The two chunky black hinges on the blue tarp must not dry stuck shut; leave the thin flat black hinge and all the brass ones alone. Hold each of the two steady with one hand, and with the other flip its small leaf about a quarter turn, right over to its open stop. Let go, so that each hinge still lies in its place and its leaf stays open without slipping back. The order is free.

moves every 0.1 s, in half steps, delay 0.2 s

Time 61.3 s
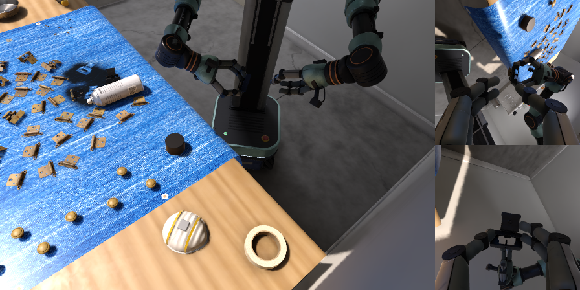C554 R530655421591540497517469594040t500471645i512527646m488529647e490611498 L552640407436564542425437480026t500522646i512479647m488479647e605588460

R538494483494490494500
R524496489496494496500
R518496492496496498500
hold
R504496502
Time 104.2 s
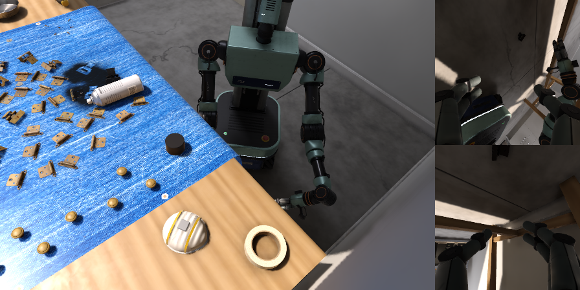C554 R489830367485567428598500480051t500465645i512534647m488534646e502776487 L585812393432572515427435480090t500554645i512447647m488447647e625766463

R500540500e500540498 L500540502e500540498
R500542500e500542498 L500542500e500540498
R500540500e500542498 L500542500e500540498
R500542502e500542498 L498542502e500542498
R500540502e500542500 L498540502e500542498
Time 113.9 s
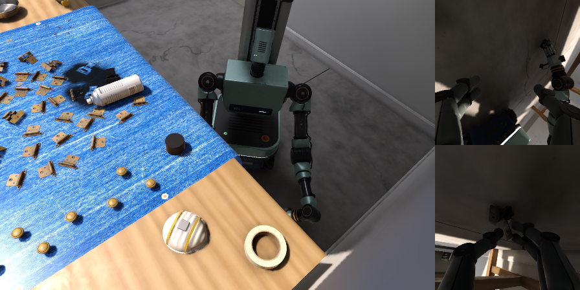C554 R483889369477572434597514481010t500486645i512514647m488513647e500812479 L585856393432572515426435480090t500554645i512447647m488447647e625810463

Rt500505500i500495500m500494500
Rt500505500i500495500
Rt500501500i500499500m500497499
Rt500506497i500496498m500494497
Rt500511494i500492496m500489495
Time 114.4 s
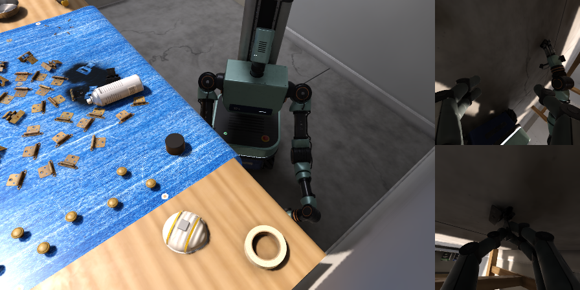C554 R483889369477572434597514481000t500491646i512508647m488507648e500812479 L585856393432572515426435480090t500554645i512447647m488447647e625810463

Rt500515492i500489495m500488494
Rm500488494
Rt500512494i500491496m500489495
Rt500510496i500493497m500491496
hold
hold
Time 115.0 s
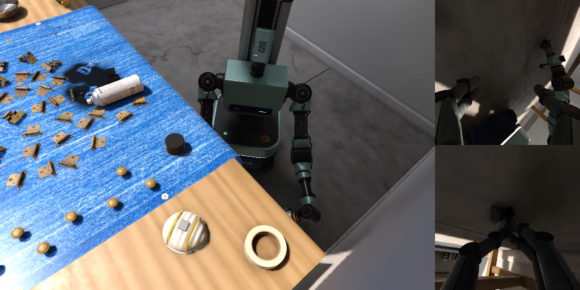C554 R483889369477572434597514481000t500492645i512507646m488506647e500812479 L585856393432572515426435480090t500554645i512447647m488447647e625810463

hold
hold
R500494502
R500490502
R501484504
R501482504
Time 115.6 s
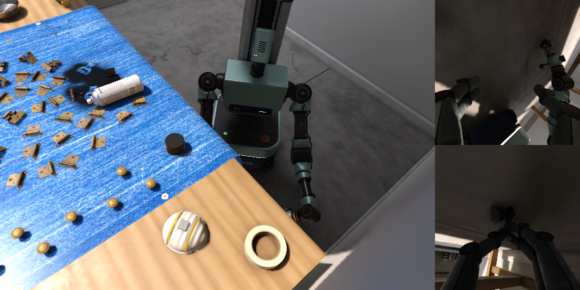C554 R483888369477572434597514481000t500492645i512507646m488506647e500813480 L585856393432572515426435480090t500554645i512447647m488447647e625810463

R501478506
R499476506
R499476506
R501476506t500512494i500492496m500490495
R501478504t500513493i500491496m500489495
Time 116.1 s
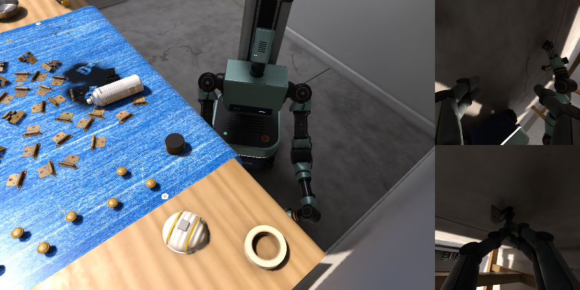C554 R483884370477572434597514481000t500492645i512507646m488506647e501817484 L585856393432572515426435480090t500554645i512447647m488447647e625810463

R501482504t500515492i500489495m500487494
Rt500514493
hold
hold
hold
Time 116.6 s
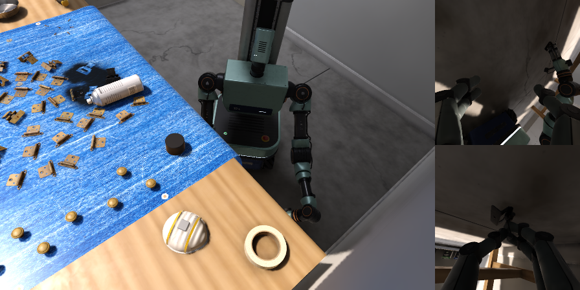C554 R483880371477572434597514481000t500492645i512507646m488506647e502819486 L585856393432572515427435480090t500554645i512447647m488447647e625810463

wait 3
R500494502 L500496500
R500488502e500490498 L500488500e500488498
R500478502e500478498 L500478500e500478498
R498468500e499466496 L500468500e500466498
R498458500e500458498 L500460502e500460498
R500450500e500456498 L500450502e500456500
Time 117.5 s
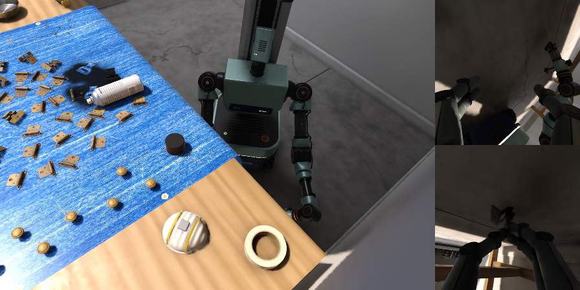C554 R483877371477572434597514481000t500492645i512507646m488506647e502816487 L585853393432572515427435480090t500554645i512447647m488447647e625807463

R500442502t500510495i500493497m500491496e500458502 L500442502e500456500
R500444502e500458502 L500444500e500454498
R500450500e500456498 L500450500e500454498
R500462502e499456496 L500460502e500456498
R500456502e500454498 L500456502e500456498
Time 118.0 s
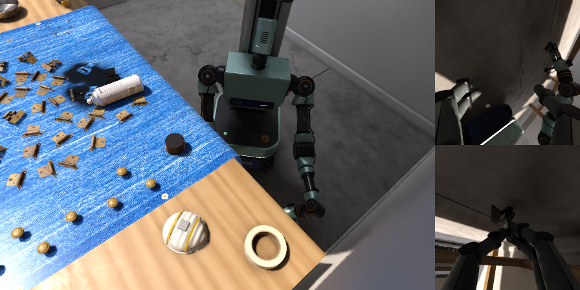C554 R483865371477572434597514481000t500492645i512507646m488506647e502807487 L585841393432572515426435480090t500554645i512447647m488447647e626797463

R500454502e500454498 L500456502e500454498
R500454500e499454496 L498454500e498454498
R500454500e499454496 L498454500e498454498
R500450500e500454498 L498452500e500454498
R500452502e500456498 L500452502e500456498
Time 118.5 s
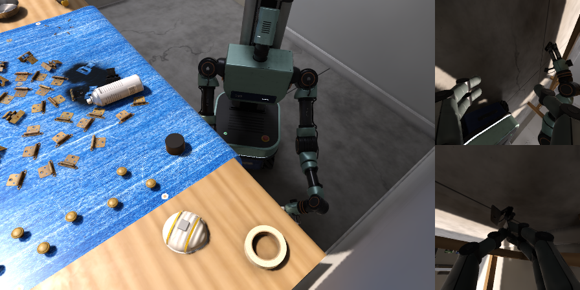C554 R483854371477572434597514481000t500492645i512507646m488506647e502795487 L585830393432572515426435480090t500554645i512447647m488447647e626786463

R500458502e499456496 L500458502e500456498
R500456500e499454496 L500456502e500454498
R500452500e499454496 L500454502e500454498
R498454502e500454498 L500454500e500454498
R500454502e500454498 L500454500e500452498
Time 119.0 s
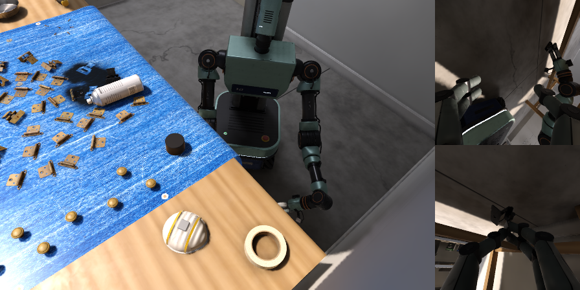C554 R483841371477572434597514481000t500492645i512507646m488506647e502782487 L585817393432572515426435480090t500554645i512447647m488447647e625772464

R500456502e499454496 L500454502e500454498
R500452500e499452496 L500452502e500454498
R500452500e499454496 L500454502e500454498
R498458502e499454496 L500460500e497454496
R500468502e499452494 L498468500e497454496
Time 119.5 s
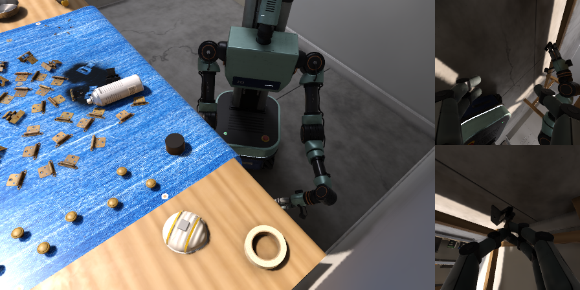C554 R483829371477572434597514481000t500492645i512507646m488506647e502770487 L585805393432572515426435480090t500554645i512447647m488447647e626760464

R500478502e499464494 L498478502e498468498
L500490502
hold
hold
hold
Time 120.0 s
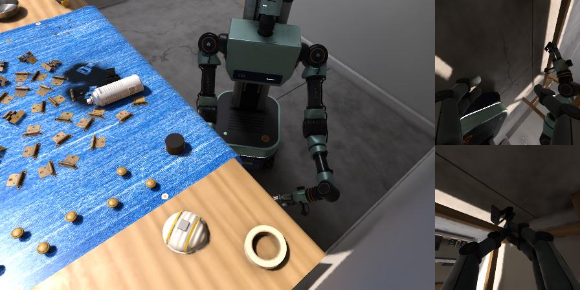C554 R483824371477572434597514481000t500492645i512507646m488506647e502763487 L585800393432572515427435480090t500554645i512447647m488447647e625754463

hold
R500498502498498500500
R503502504494498501500
R505504505486496501500
R509506506480494500500
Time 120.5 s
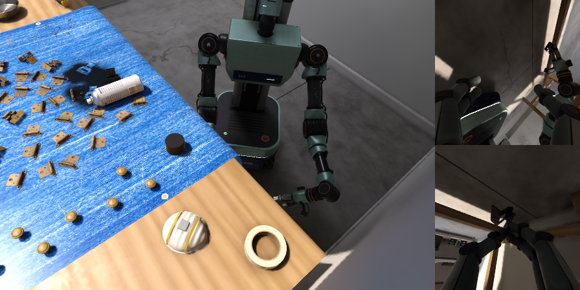C554 R484824371477571433597514482000t500492645i512507646m488506647e502764488 L585800393432572515426435480090t500554645i512447647m488447647e625754463

R512504510473490499500
R517498511467488501500
R519490514465488499500t500511495m500490495
R522482516463490500500t500510495
R522472516463490500500m500491496
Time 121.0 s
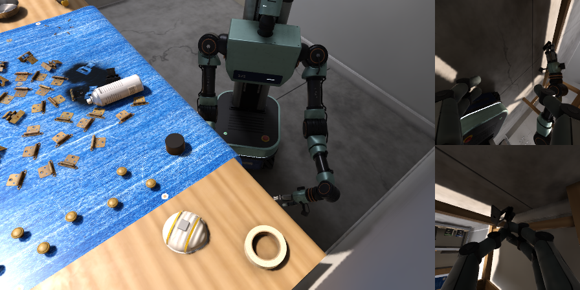C554 R486825372481557420598512486000t500492645i512507646m488506647e503770496 L585800393432572515426435480090t500554645i512447647m488447647e625754463

R524468517465488499500
R523460522463488500500
R521456524463490500500
R524450528463490500500
R525444532463488500500
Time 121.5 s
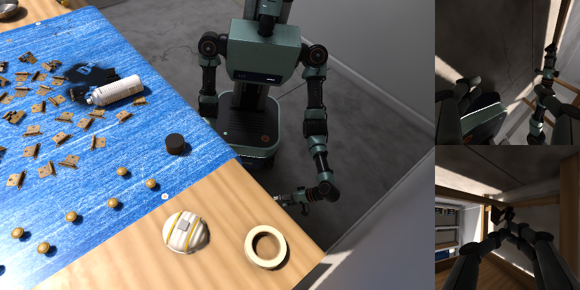C554 R493818376491528405599507492000t500492645i512507646m488506647e504776507 L585800393432572515426435480090t500554645i512447647m488447647e625754463

R527440539464486502500
R527438541466486503500
R536436544466482505500t500511495m500490496
R542436544469480509500t500512494i500492497m500489495
R550444543476476511500t500514493i500490496m500488494
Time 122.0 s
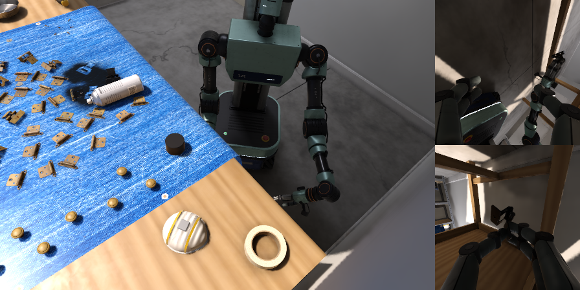C554 R501801386503493400600508502000t500492645i512507646m488506647e506780521 L585800393432572515427435480090t500554645i512447647m488447647e625754463

R556452543481472514500m500487494
R561460546483470516500
R563470548488468519500
R563480548492468520500
R562486550496468519500
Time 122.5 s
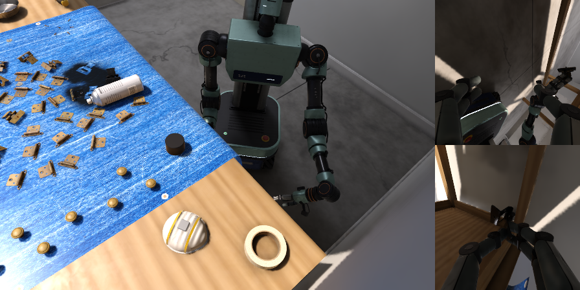C554 R514789397525477406596520521000t500492645i512507646m488505647e507782528 L585800393432572515427435480090t500554645i512447647m488447647e625754463

R559494555500468520500
R555498558502468520500
R554504562505468522500
R550506565506470521500
R545512568508470521500
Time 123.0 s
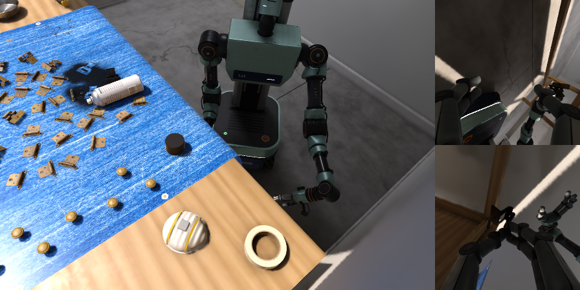C554 R532787413557484419579538548000t500492645i512507646m488505647e508782538 L585800393432572515427435480090t500554645i512447647m488447647e625754463

R539516567511472522500
R530520567513474524500
R525524568516476525500
R516528568519480525500
R509528563519482525500
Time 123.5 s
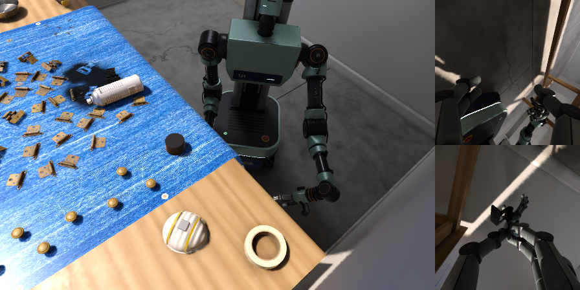C554 R543792431576505436556545570000t500492645i512507646m488505647e509782548 L585800393432572515427435480090t500554645i512447647m488447647e625754463

R501528563522484526500
R494526560522488526500
R488526560524492528500
R482526559524494528500
R477524556524498528500
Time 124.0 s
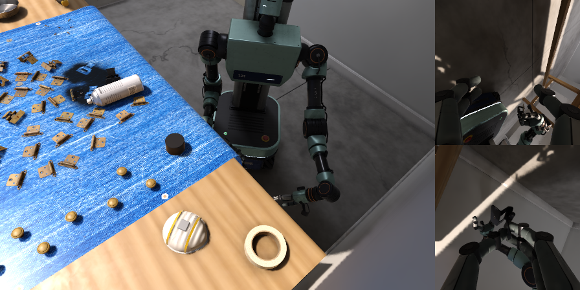C554 R545800446580532449536541583000t500492645i512507646m488505647e509781555 L585800393432572515427435480090t500554645i512447647m488447647e625754463

R473520555524500528500
R468516552522502526500
R467514548521504524500
R471508537516504519500
R479504527511504514500
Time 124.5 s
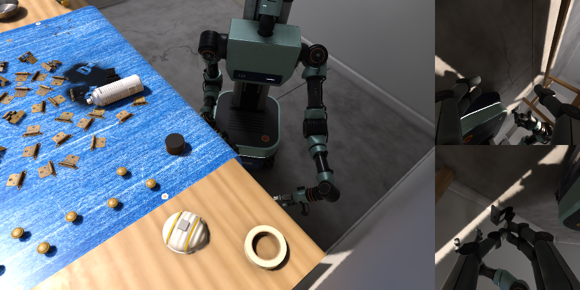C554 R538807461568561461526530592000t500492645i512507646m488505647e509778563 L585800393432572515427435480090t500554645i512447647m488447647e625754463

R484502520508504511500
R488500513506502507500
R495500505503502504500
R498498502
hold
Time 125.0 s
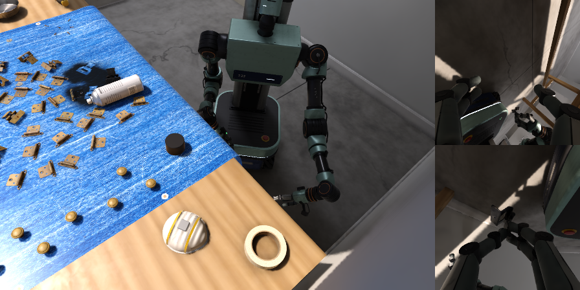C554 R532809468559573466526523594000t500492645i512507646m488505647e509777566 L585800393432572515427435480090t500554645i512447647m488447647e625754463

hold
hold
L498496502
R500492500 L498492502
R500486500e499488496 L500486502e500486498
R500478500e500478498 L500478500e500474498
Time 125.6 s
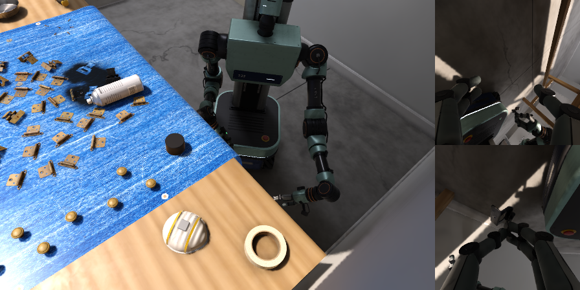C554 R532808469558574466527523594000t500492645i512507646m488505647e510777566 L585799393432572515426435480090t500554645i512447647m488447647e625754463

R500472502e500470498 L500470500e500468498
R500466502t500512494i500492496m500489495e500468498 L500466502e500466498
R500460500t500510495i500493497m500491496e500462498 L500460502e500460500
R500454500e499458496 L500454502e500456500
R500450502e499458496 L500448502e500456500
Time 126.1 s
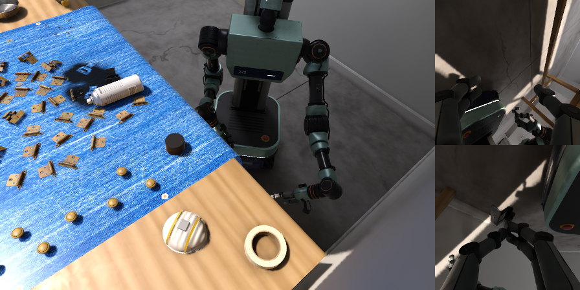C554 R532801469558574466527523594000t500492645i512507646m488505647e510772566 L585793393432572515426435480090t500554645i512447647m488447647e625748463

R500448502e499460496 L500446502e500458498
R500452500500500500500e499460496 L500450500e500456498
R500454500e499460496 L498454500e500456498
R500456502e498458498 L498456500e500456498
R500458502e498460498 L500458502e500458498
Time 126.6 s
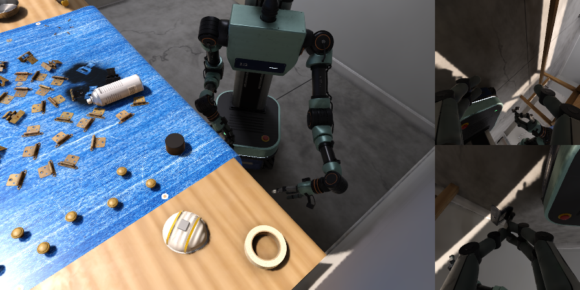C554 R532788468558574466527523594000t500492645i512507646m488506647e510758566 L585779393432572515426435480090t500554645i512447647m488447647e625735463

R498460502e498458498 L500458502e500458498
R500458500e498458498 L500456502e500456498
R500456502e500458498 L498454502e500456498
R500456500e500458498 L500456502e500456498
R500454502e500458498 L500456502e500456498
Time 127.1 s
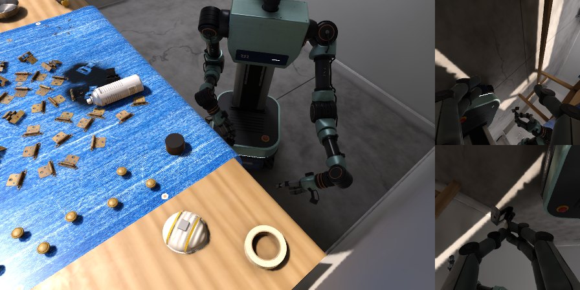C554 R532777469558574466526522594000t500492645i512507646m488506647e510747566 L585768393432572515426435480090t500554645i512447647m488447647e625724463

R500456502e500458498 L500456502e500456498
R500458502e500458498 L498458502e500456498
R500456500e498458498 L500454500e500454498
R498456500e498458498 L500454500e500456498
R498456500e498460498 L500456502e500456498
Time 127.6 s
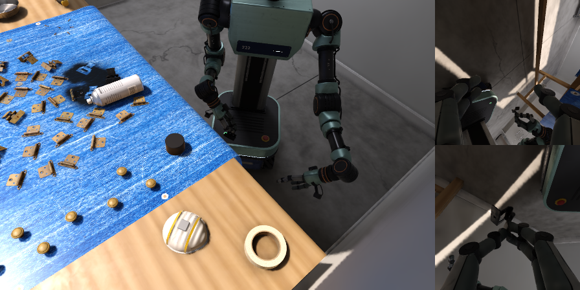C554 R532767469558574466526522594000t500492645i512507646m488506647e510738566 L585758393432572515426435480090t500554645i512447647m488447647e625715463

R500456502e500458498 L498458502e500456500
R500458502e500458498 L498458502e500456498
R500456502e500458498 L500454502e500456498
R500454502e500458498 L500454502e500456498
R500456502e500460498 L500456502e500456498
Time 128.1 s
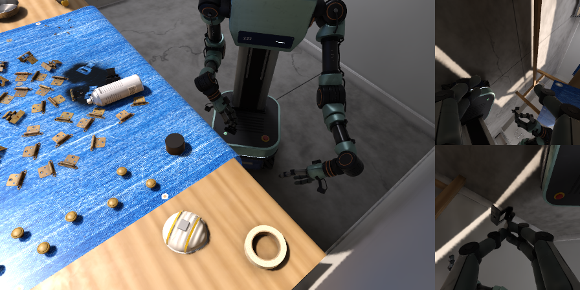C554 R532754469558574466526522594000t500492645i512507646m488506647e510725566 L585745393432572515426435480090t500554645i512447647m488447647e625701463

R500460500e500460498 L500458502e500456498
R500456500e500458498 L500454502e500454498
R500456502e500458498 L500456502e500456498
R498454502e498458498 L498454502e500456498
R498454502e498458498 L498454502e500456498
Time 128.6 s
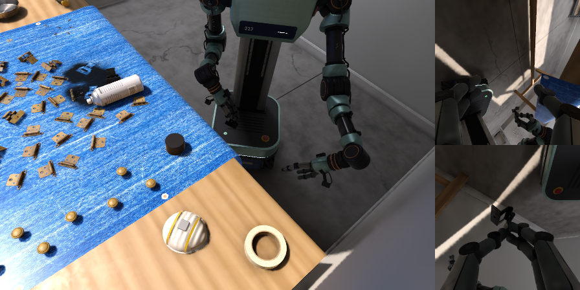C554 R532744468558574466527522594000t500492645i512507646m488506647e510716566 L585735393432572515426435480090t500554645i512447647m488447647e626693463

R500456500e500458498 L498456500e500454498
R500458502e500458498 L500458502e500454498
R500454502e500456498 L500452502e500454498
R500456502e500458498 L500454502e500456498
R500454500e499458496 L500454502e500454498
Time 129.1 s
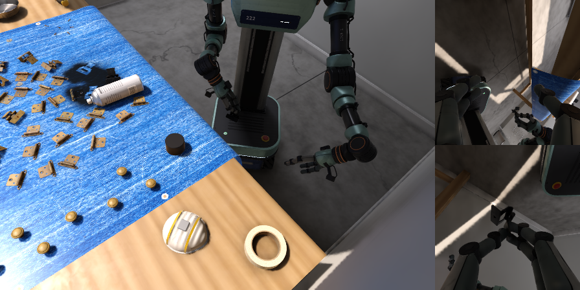C554 R532732469558574466526522594000t500492645i512507646m488506647e510702566 L585723393432572515426435480090t500554645i512447647m488447647e625679464

R500456500e500458498 L500456502e500454498
R498454502e498456498 L500454502e500454498
R498456502e498458498 L498454502e500454498
R500456502e500458498 L498454502e500456498
R500456502e502458498 L498456502e500456498
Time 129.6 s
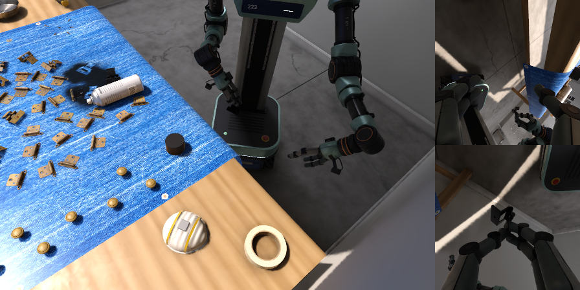C554 R532720469558574466527522594000t500492645i512507646m488506647e510690566 L585711393432572515426435480090t500554645i512447647m488447647e625667464

R500458502e500458498 L500458502e500454498
R500464502e498458498 L500464502e500456498
R500470502e498462500 L500468502e499458496
R498478502e498472498 L500476502e500468498
R498484502e500486498 L498484502e500482498
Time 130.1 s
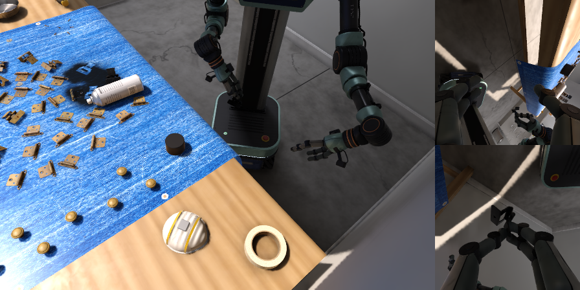C554 R532710469558574466527522594000t500492645i512507646m488506647e510679566 L585702393432572515427435480090t500554645i512447647m488447647e625656463

Re499496496 Le500492498
hold
L500496502
hold
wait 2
E489496
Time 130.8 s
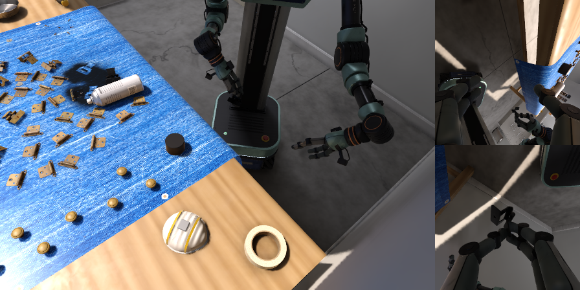C554 R532709469558574466527522594000t500492645i512507646m488506647e510677566 L585700393432572515426435480090t500554645i512447647m488447647e625654463

E465488
E431476
E398465
E373457
E364454
E369456
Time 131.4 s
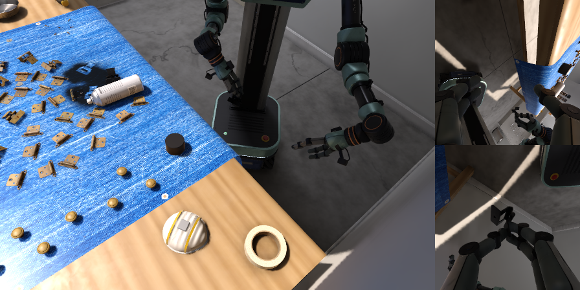C554 R532709469558574466527522594000t500492645i512507646m488506647e510677566 L585700393432572515426435480090t500554645i512447647m488447647e625654463

E390463
E423474
hold
hold
hold
